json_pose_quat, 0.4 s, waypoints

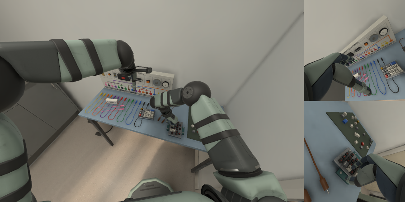R 488 -188 53, 6 13 -99, -41 -90 -14, 14, tips 12 20 105, 13 58 105, 5 36 62, -9 34 55. L 571 27 360, 0 0 -100, -100 0 0, 81, tips 13 10 103, 18 -89 104, 3 -89 105, -11 -90 102. Base. Camera 135 -10 685, 67 -9 -73, -13 -99 0
{"right": {"position": [0.488, -0.188, 0.053], "rotation": [0.069, -0.975, 0.210, -0.015], "gripper": 0.014, "thumb": [0.012, 0.020, 0.105], "index": [0.013, 0.058, 0.105], "middle": [0.005, 0.036, 0.062], "ring": [-0.009, 0.034, 0.055]}, "left": {"position": [0.571, 0.027, 0.360], "rotation": [0.000, 0.707, -0.707, -0.001], "gripper": 0.081, "thumb": [0.013, 0.010, 0.103], "index": [0.018, -0.089, 0.104], "middle": [0.003, -0.089, 0.105], "ring": [-0.011, -0.090, 0.102]}, "base": [0.000, 0.000, 0.000]}

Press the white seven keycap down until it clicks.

{"right": {"position": [0.488, -0.187, 0.043], "gripper": 0.015}}
